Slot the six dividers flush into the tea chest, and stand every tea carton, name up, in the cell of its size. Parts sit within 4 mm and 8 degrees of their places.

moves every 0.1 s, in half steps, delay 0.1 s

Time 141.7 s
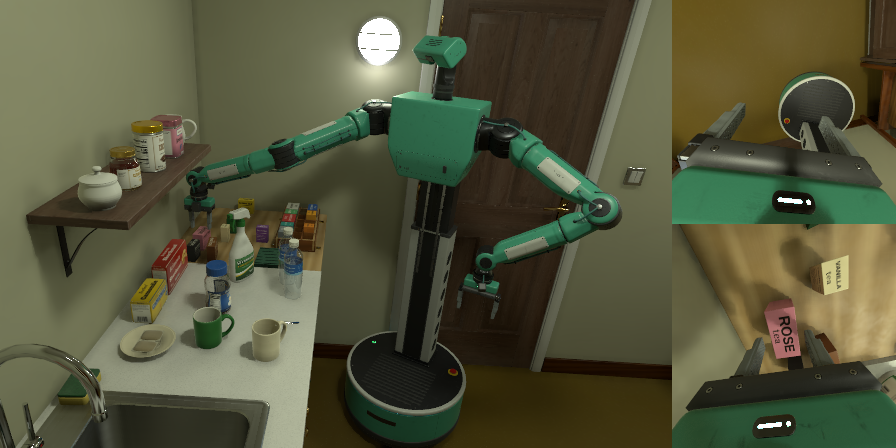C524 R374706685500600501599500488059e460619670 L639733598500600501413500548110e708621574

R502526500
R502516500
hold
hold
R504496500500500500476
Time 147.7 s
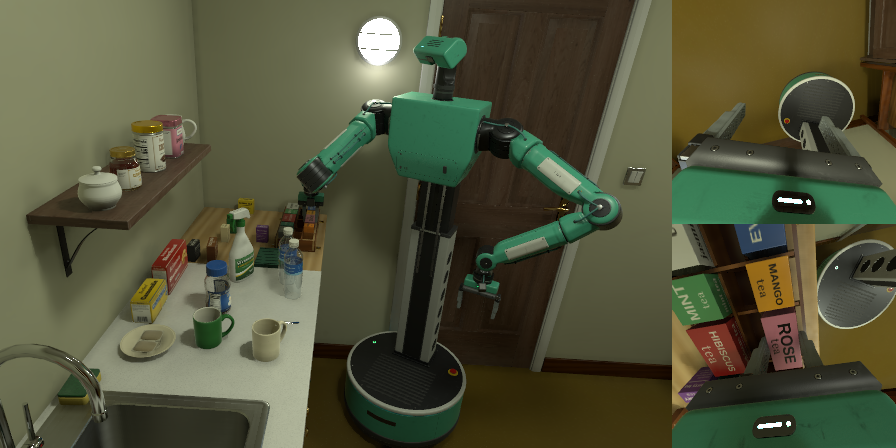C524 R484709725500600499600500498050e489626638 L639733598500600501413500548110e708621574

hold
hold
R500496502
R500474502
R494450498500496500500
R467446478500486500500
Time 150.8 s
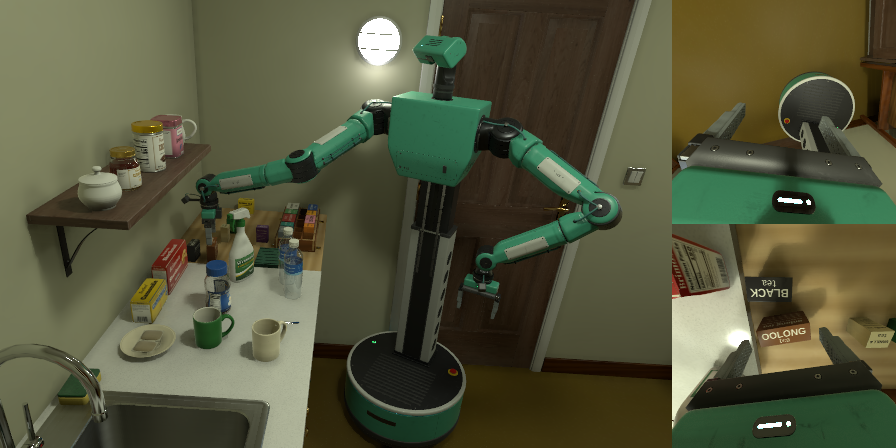C524 R390703661500600501489499599101e478621646 L639733598500600501413500548110e708621574

hold
hold
R502508502
R504520502
R504530502
R502534500
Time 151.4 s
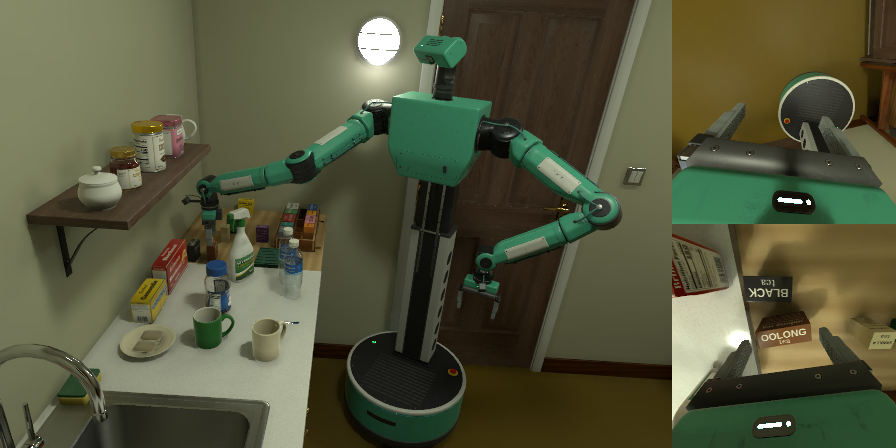C524 R390706661500600501489499599101e478623647 L639733598500600501413500548110e708621574

R502526502
R502516502
hold
hold
hold
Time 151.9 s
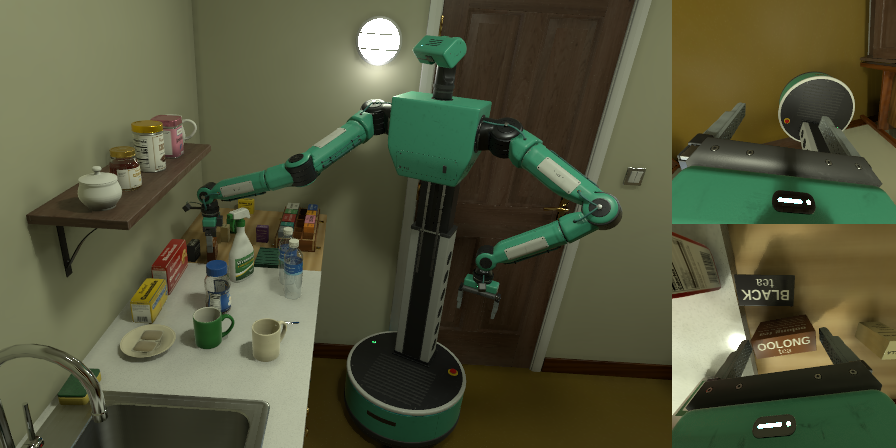C524 R390711661500600501489499599101e477625649 L639733598500600501413500548110e708621574

R500498502500500500476
hold
hold
hold
R504482502
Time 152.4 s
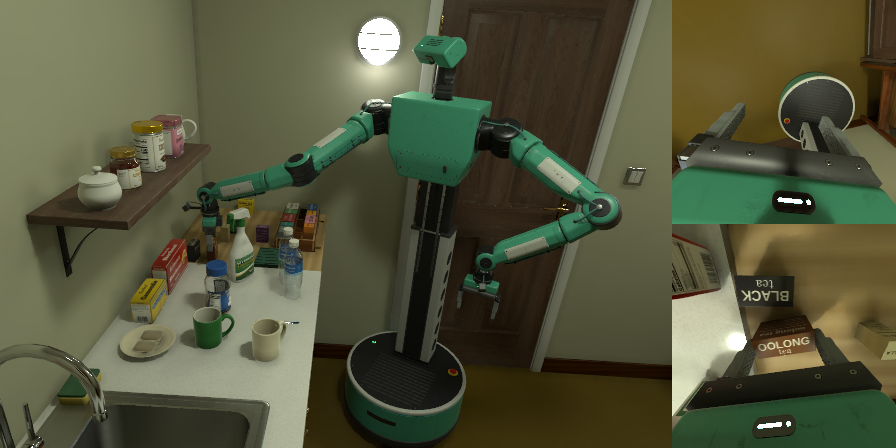C524 R390711661500600501489499599083e477625649 L639733598500600501412500548110e708621574

R504456502500500500493
R512426509
R525406519500502500504
R544406534500504500500
R564422551
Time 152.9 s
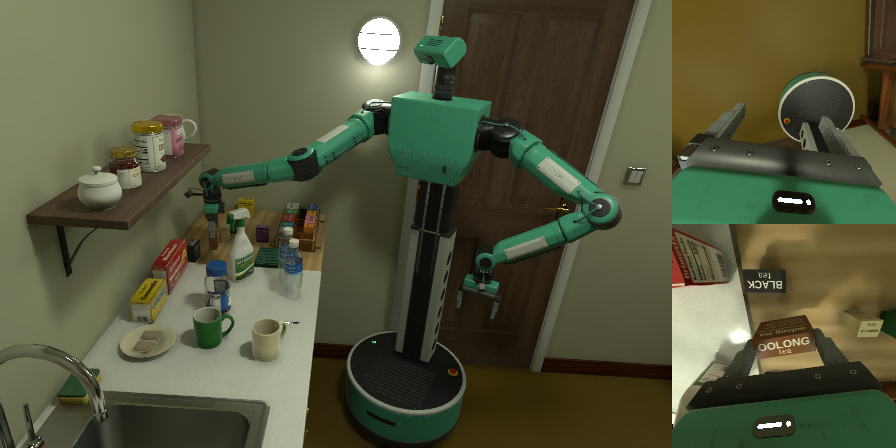C524 R395693665499600500490500600083e482615640 L639733598500600501413500548110e708621574

R579448562500504498500
R589470570500504498500
R593486574502504498500
R593494574502504498500
R593496574500504498500
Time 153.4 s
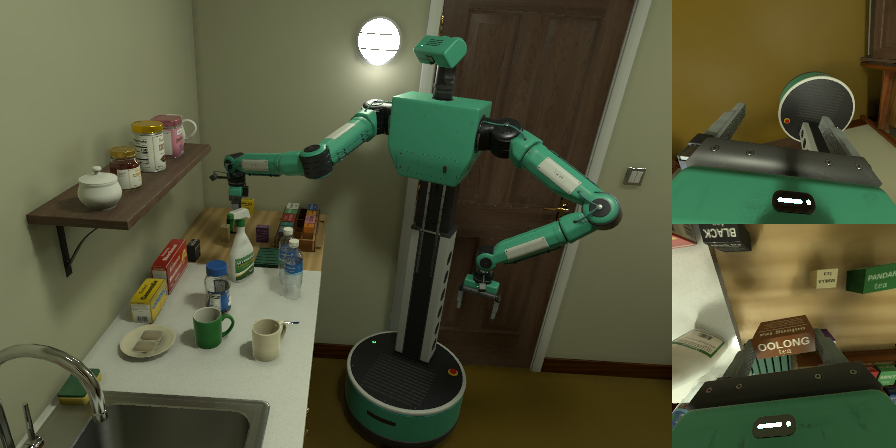C524 R417685682499600500494500600083e492612631 L639733598500600501413500548110e708621574

R595496575500504498500
R595496575500506498500
R595496575
R595496577500504498500
R593496574500504498500
